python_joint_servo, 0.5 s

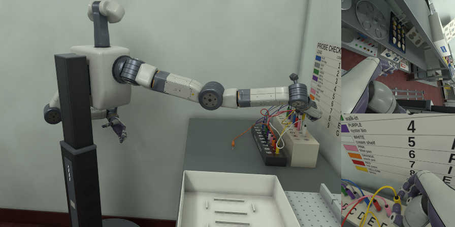R joints 61 53 34 26 40 -72 -9, 585 -743 191, 47 51 -72, 75 -66 3, 2, tips 18 34 106, 18 57 108, 7 45 63, -10 43 55, -22 42 50. L joints -35 16 -11 125 79 -93 18, 98 27 14, -83 -56 -3, -51 73 46, 96, tips 15 12 123, 21 -106 124, 4 -106 125, -13 -107 122, -28 -104 102. Torso joints 769. Base. Camera -656 -1246 591, 64 70 -31, 74 -67 1
right.servo_j([1.069, 0.925, 0.587, 0.450, 0.704, -1.257, -0.164])
right.gripper.move(0.002)
right.move_thumb(0.018, 0.034, 0.106)
right.move_index(0.018, 0.057, 0.108)
right.move_middle(0.007, 0.045, 0.063)
right.move_ring(-0.010, 0.043, 0.055)
right.move_little(-0.022, 0.042, 0.050)
left.servo_j([-0.603, 0.282, -0.200, 2.181, 1.374, -1.619, 0.311])
left.gripper.move(0.096)
left.move_thumb(0.015, 0.012, 0.123)
left.move_index(0.021, -0.106, 0.124)
left.move_middle(0.004, -0.106, 0.125)
left.move_ring(-0.013, -0.107, 0.122)
left.move_little(-0.028, -0.104, 0.102)
torso.move(0.769)
base.move(0.000, 0.000, 0.000)

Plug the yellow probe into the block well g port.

right.servo_j([1.011, 0.912, 0.634, 0.491, 0.742, -1.250, -0.194])
right.gripper.move(0.000)
right.move_thumb(0.019, 0.043, 0.101)
right.move_index(0.020, 0.048, 0.103)
right.move_little(-0.021, 0.041, 0.051)
